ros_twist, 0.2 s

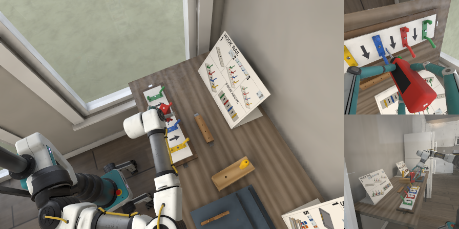R 556 -7 194, 46 31 -83, 66 51 55, 39, tips 0 -21 198, 21 16 198, -27 15 199. Base. Camera 429 -459 1176, 15 40 -90, 85 -51 -9

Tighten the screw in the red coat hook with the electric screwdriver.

twist: {linear: {x: 0.024, y: 0.203, z: 0.012}, angular: {x: 0.01, y: 0.01, z: -0.28}}
gripper: {position: 0.024}
thumb: {thumb_x: 0.000, thumb_y: 0.000, thumb_z: 0.000}
index: {index_x: 0.000, index_y: 0.000, index_z: 0.000}
middle: {middle_x: 0.000, middle_y: 0.000, middle_z: 0.000}
cmd_vel: {linear: {x: 0.000, y: 0.000}, angular: {z: 0.00}}
